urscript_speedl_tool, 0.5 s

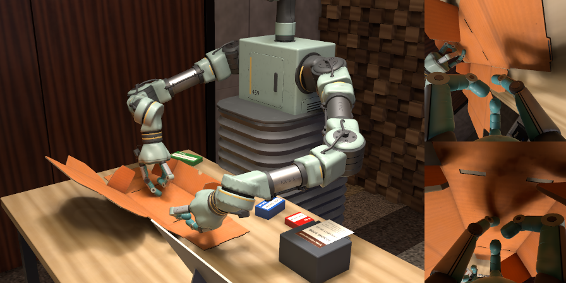R -166 639 1333, 10 97 -24, 97 -4 22, 10, tips 0 1 146, 17 9 108, -16 10 109. L -62 603 1091, -48 62 62, 43 78 -45, 10, tips 0 0 146, 16 -9 108, -17 -10 109. Base. Camera 657, 0 34 94, 100 1 0

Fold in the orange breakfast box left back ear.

speedl(in_tool([0.001, 0.000, 0.000, 0.00, -0.01, 0.00]), a=5) # right
rq_move(216) # right
set_thumb([0.000, 0.000, 0.000]) # right
set_index([0.000, 0.000, 0.000]) # right
set_middle([0.000, 0.000, 0.000]) # right
speedl(in_tool([-0.111, 0.028, 0.060, -0.06, -0.24, 0.57]), a=5) # left
rq_move(238) # left
set_thumb([0.000, 0.000, 0.000]) # left
set_index([0.000, 0.000, 0.000]) # left
set_middle([0.000, 0.000, 0.000]) # left
set_base([0.000, 0.000, 0.000])
